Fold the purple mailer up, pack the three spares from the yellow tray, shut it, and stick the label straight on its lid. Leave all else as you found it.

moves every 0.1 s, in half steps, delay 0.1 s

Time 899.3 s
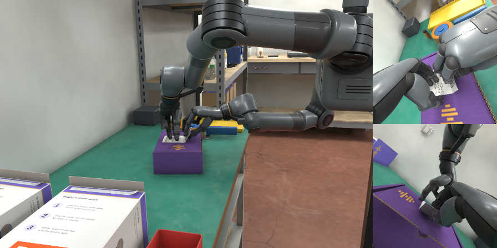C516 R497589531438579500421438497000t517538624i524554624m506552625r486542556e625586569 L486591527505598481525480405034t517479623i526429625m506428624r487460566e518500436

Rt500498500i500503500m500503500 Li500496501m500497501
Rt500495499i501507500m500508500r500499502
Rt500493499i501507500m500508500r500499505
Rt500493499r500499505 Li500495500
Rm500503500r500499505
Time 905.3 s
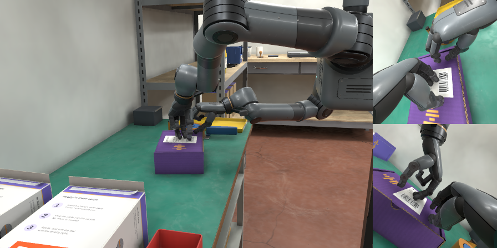C516 R502589548443582497418443496011t517535623i525562624m506562624r487540566e631580583 L497591527508598482542480411035t517479623i526428625m506427624r487460566e518498434

Rt500490502 L541506496
L524508497i500499500
Rt500489502 L508508498
L503508499
Rt500488502
Rt500488503
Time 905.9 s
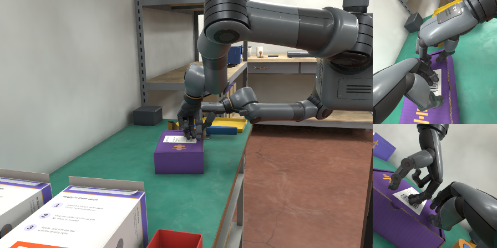C516 R502589548443582497418443496012t517533623i525562624m506562624r487540566e631580583 L503591527508598482542481411035t517479623i526428624m506428624r487460566e519497433

Lm500499501
R500508500t501484502i500504500m500504500 L503506499t500503500i500495501m500496501
R500498500t501477501i501509500m500509500 L503494499t500509500i501488500m500489501
R498482503501498498500t501468500i501514500m500514500 L502478497498498499500t500512500i502482500m500483500
R501460517500494500500t501464497i502517500m500517500 L499456483502488501500
R503444535500488500500t500467495i501515500m500515500 L499440466504476505500i500496500m500496499
R504448558500484500500t499490498 L498452441506468506500i500503500m500502500
